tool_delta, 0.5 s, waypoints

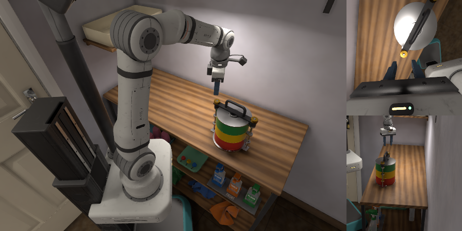R 152 532 699, 0 100 0, -21 0 -98, 40. Base. Camera 810, -5 70 72, 100 7 0

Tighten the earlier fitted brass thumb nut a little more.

R393511451500499500536 B500500500
